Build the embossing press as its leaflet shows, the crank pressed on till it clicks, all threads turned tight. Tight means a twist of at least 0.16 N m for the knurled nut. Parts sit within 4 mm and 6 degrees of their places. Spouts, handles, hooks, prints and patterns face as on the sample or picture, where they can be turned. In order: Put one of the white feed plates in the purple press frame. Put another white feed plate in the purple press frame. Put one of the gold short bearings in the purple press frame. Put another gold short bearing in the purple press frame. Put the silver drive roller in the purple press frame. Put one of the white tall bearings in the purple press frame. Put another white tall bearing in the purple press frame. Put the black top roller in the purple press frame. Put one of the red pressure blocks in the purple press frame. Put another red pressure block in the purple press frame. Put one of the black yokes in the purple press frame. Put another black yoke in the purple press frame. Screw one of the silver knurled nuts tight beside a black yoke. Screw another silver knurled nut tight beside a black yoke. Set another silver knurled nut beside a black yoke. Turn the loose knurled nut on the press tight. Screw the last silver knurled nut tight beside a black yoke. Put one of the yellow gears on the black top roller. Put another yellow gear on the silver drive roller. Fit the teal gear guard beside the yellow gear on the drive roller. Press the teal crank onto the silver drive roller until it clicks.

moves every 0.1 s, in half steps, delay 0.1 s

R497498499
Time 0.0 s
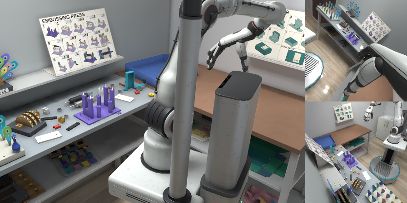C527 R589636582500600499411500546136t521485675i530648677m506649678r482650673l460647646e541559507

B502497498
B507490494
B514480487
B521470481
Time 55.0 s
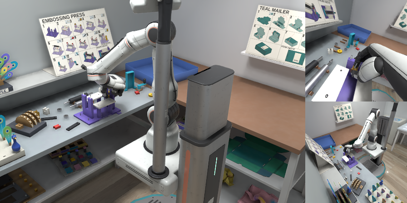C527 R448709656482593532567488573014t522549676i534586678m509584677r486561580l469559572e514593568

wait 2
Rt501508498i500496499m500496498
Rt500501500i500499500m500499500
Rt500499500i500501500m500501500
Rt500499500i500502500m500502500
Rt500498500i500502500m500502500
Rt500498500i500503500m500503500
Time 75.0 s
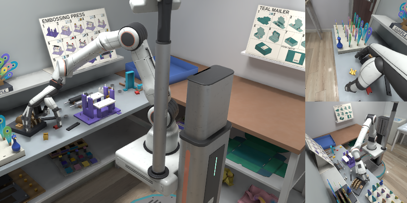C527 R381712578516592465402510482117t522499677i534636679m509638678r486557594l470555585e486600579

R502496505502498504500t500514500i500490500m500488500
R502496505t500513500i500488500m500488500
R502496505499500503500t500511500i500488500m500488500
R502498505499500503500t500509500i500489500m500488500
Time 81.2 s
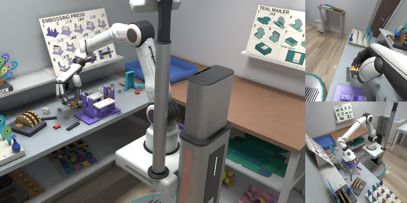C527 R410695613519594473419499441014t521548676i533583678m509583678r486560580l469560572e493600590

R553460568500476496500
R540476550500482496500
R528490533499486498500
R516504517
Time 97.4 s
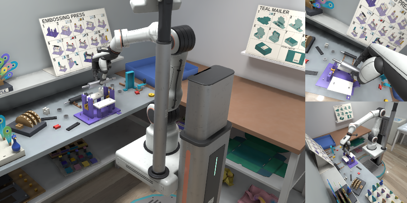C527 R437682647489599492435499576009t521545676i523588677m509563589r486561580l469559572e531594551

R501516502
R503508501t503522494i502479493
hold
hold
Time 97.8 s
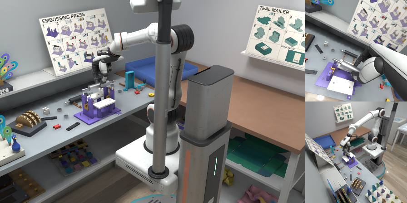C527 R437685647490599492436500577009t521545676i522588677m509563589r486561580l469559572e530594552

hold
hold
R500500500
R499506503
R501506502
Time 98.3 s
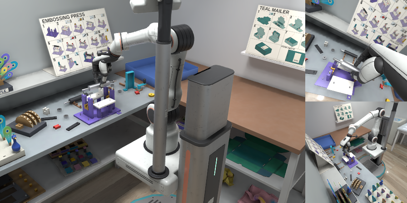C527 R437686647490599492436500577009t521545676i522588677m509563589r486561580l469559572e530594552

R501502502
R502502499
R502506499
R502508499
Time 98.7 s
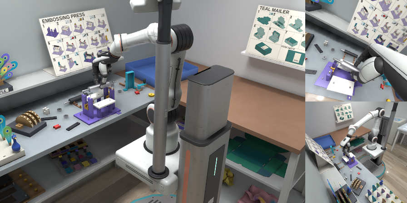C527 R437687647490599492436500577009t521545676i522588677m509563589r486561580l469559572e530594553

R500508500
R500508500
R503508501
R503508501
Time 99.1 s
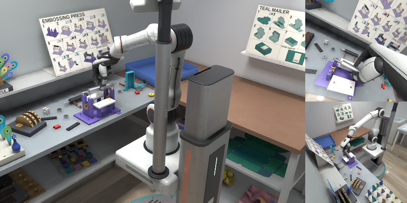C527 R437690647490599492436500577009t521545676i522588677m509563589r486561580l469559572e529594553

R502508499
R502508499
R500506500
R500496500
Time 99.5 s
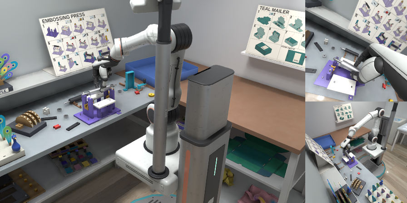C527 R437692647490599492436500577009t522545676i522588677m509563589r486561580l469559572e529593554

hold
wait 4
R501500502t502516495i503484495
Rt501506499i501495499
Rt500499500i500501500
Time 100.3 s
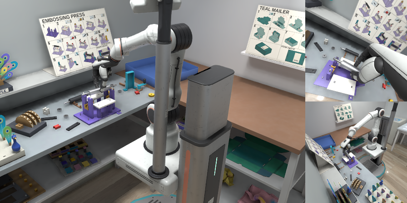C527 R437692647490599492436500577010t522544677i522588678m509563589r486561580l469559572e529593554

Ri500501500
Rt500499500i500502500
Rt500499500i500502500
Rt499494500i499506500m500499502r500499502l500499502
Rt499493499m500500503r500500505l500499504
Rt499495499m500499510r500499506l500498504
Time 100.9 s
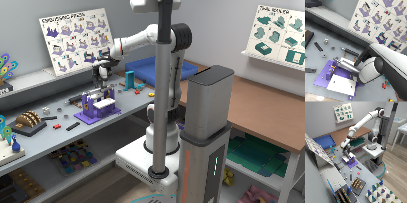C527 R437692647490599492436500577018t522539677i522594678m509563590r486560581l469559574e529593554

Rt500499500m500499506r500499504l501498507
R502498499m500497507r500496506l501498506
R503492501m500498505r500497506l500501504
R506482504499500503500m500499505l501500502
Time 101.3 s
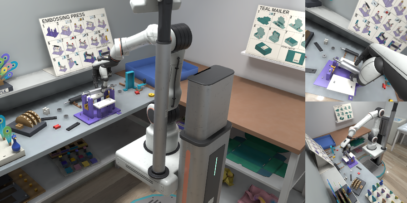C527 R437692647490599492436500577021t521536677i521597678m509560599r486557589l469556582e529593554

R520468515495500509500r500500503l501500502
R537456527493500514500t500503500i500498500m499502504r500500502l501499502
R551462541489498520500t500505500i500493500
R562474549487498524500t500505500i500494500m500502502
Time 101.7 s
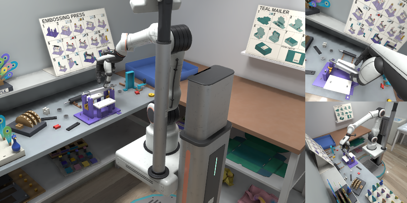C527 R442685651482598488436497576019t522538677i521596678m509560604r486557593l470556584e529594551

R567496555486498526500t500504500
R564514554487498525500t500504500i500496500
R550524543490500518500t500501500i500499500
R532520527494500511500t500508498i501491498m500500498r500501498l500500499
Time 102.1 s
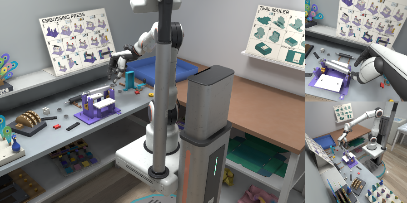C527 R455684662465591479435493576011t522544677i522590678m509562605r486557593l470556584e522593558

R516512510t500501500i500498500m499500500r500501500l500500501
Rt500509498i501491498m500500498r500501499l500500499
Rt499498501i499503501m500500501r500500501l501500501
hold
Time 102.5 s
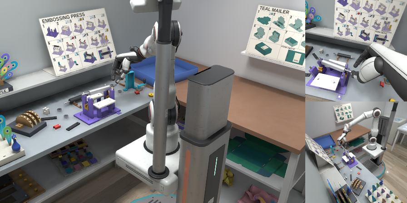C527 R457686664461589477436492576001t522550675i523582677m509562604r486558592l469556584e520592563

Rm500500502
Rt500498500
hold
R500500500
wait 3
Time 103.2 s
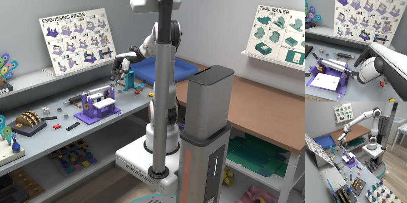C527 R457687664462590477436492576008t521545676i522587678m509562606r486557593l470556585e520592563

R501508497498502501500
R500516496
R499524494498504501500
R501528493498504501500t500502500i500498500
R502524495
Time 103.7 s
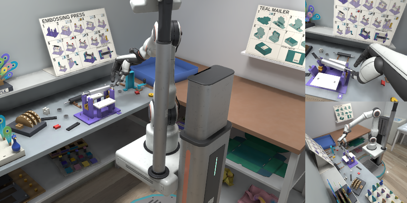C527 R457690663461589477437493577008t521545676i522587678m509562606r486557593l470556585e520592564

R502514499t501508498i501492498m500500497r500500498l500500498
R500506500t500503500i500498500m499500500r500500501l500499500
Rt501505499i501495499m500500499r500500499l500500499
Rt500497501i500502501m500500501r500500501l500500501
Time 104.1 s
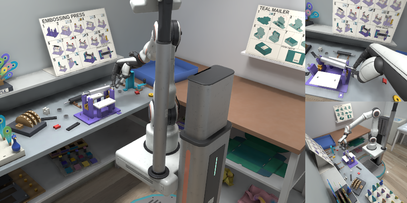C527 R457693663461589477438493578000t522551675i523582677m509562604r486557593l470556584e520592565

Rt500499500i500499500
Rt501507498i501493498m500500498r500500498l500500498
Rt501516495i502485494m500500495r500500496l501501496
Rt502517495i503484494r500500496
Rt501515495m500500495r500500496l501501496
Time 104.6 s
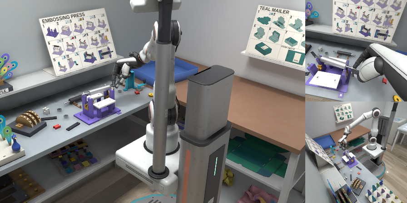C527 R457694663461589477438493578000t522553675i523579677m509562602r486557591l470556582e520592565

Rm500500496r500500496
Ri502485494m500500496r499501496l501501497
Rm500500496r499501496l500501497
Rm500500496r500501496l500501497
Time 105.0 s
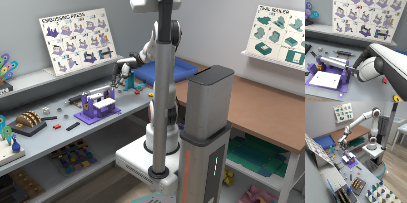C527 R457694663461589477438493578000t522554675i524579677m509562597r486557586l470557578e520592565

Rm500500496r500501496l500501497
Rm500500496l500501497
Rm500501497r499502498
R503500501
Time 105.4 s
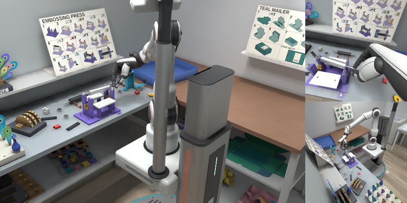C527 R457694663461589477438493578000t522554675i523579677m509562592r486558581l469559574e520592565

R501502502499498498500
R500502504498494496500m500501499r500502499
R496504506496488495500
R495504509494484496500
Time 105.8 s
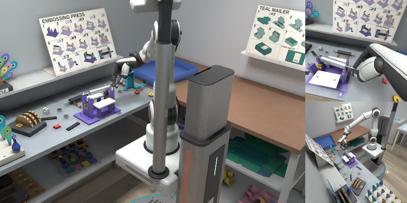C527 R457694663462589475436494577000t522554675i523579677m509564590r486560580l469559573e520592567

R493502510495484494500
R494498505500486489500
R494494501505490487500
R493490494513496485500
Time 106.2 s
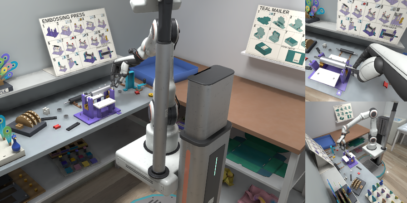C527 R456694665470590469428500569000t522554675i523579677m509564589r486561580l469559573e519593573

R492488493519498483500
R492486488521498479500
R492486488523500479500
R490486487523500479500
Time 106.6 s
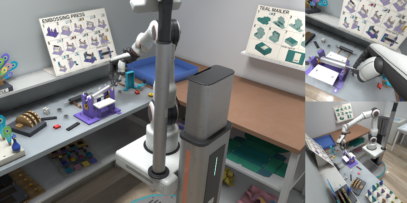C527 R455691664483596479426501568000t522554675i523579677m509564589r486561580l469559573e520592566

R491488489522500481500
R494492492518500485500
R496494495513500490500
R499496498
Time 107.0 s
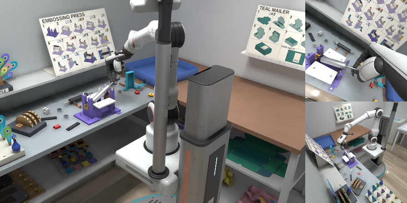C527 R454689663496600495427501568000t522554675i523579677m509564589r486561580l469559573e523593557

hold
R500498500
hold
hold
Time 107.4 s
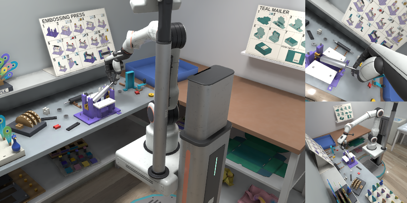C527 R454689663498600497427500568000t522554675i523579677m509564589r486561580l469559573e524593556

hold
R498498496
R497500493498500501500
R494506492496500502500
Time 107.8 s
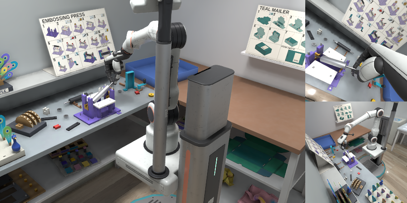C527 R454689662498600497427500568000t522554675i523579677m509564589r486561580l469559573e524593556

R491510491495500504500
R495518494493498508500
R501526497488498512500
R503532503486500513500
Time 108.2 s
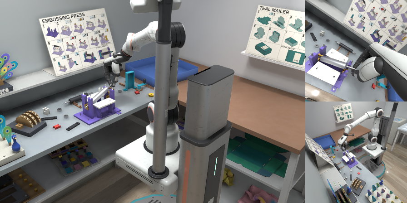C527 R452692661494600492426501567000t522554675i523579677m509564589r486561580l469559573e523593557

R505534506484502514500
R507532506485500516500
R507528506487500515500
R506522504490500511500
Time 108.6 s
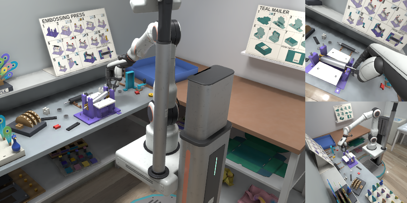C527 R453699661483597481426500567000t522554675i523579677m509564589r486561580l469559573e520592565

R503514503494500507500
R503506501
hold
hold
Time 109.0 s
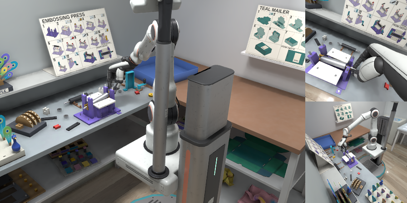C527 R453702661479595477426500567000t522554675i523579677m509564589r486561580l469559573e519592570

hold
R500498500498500501500
R502502499496502502500
R503506501496502502500
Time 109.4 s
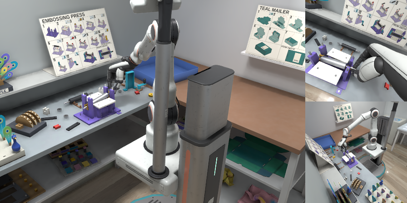C527 R453702661479595477426500568000t522554675i523579677m509564589r486561580l469559573e519592570

R503508501495500504500
R503510501495500504500
R503510501495500504500
R503510501495500504500
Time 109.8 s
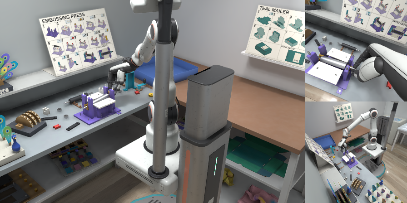C527 R453705661476594474427501568000t522554675i523579677m509564589r486561580l469559573e518593573

R503510501495500504500
R503510501494500505500
R503510501494500505500
R503510501495500504500
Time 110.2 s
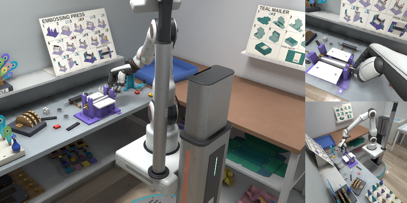C527 R453707662473591470427501568000t522554675i523579677m509564589r486561580l469559573e517593577

R503510501496500506500
R503510501496500506500
R503510501495500504500
R503506501495500504500
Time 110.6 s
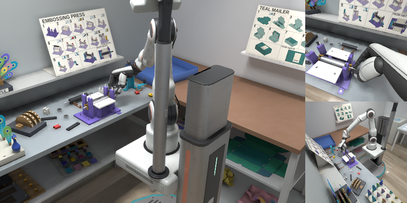C527 R454710662470589467427500568000t522554675i523579677m509564589r486561580l469559573e517594581

hold
R502500499
hold
hold
R499502498t501509497i502491497
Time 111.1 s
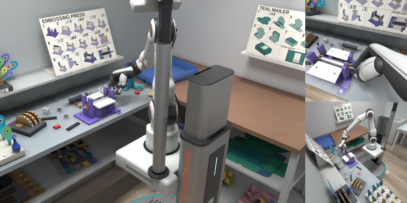C527 R454710662468588465427500568000t522554675i523579677m509564589r486561580l469559573e517594583

Rt500502500i500498500
Rt500499500i500501500
Rt500498500i500501500
Ri500502499
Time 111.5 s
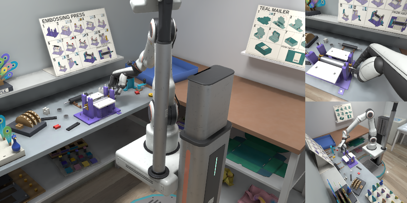C527 R453710662468588465427500568000t522552675i523581677m509564589r486561580l469559573e517594583

Rt500498500i499502500
Rt500498500i499503500
Rt500497500m500500503r500499502l500499502
Rt500496501i500504501m500498506r500496505
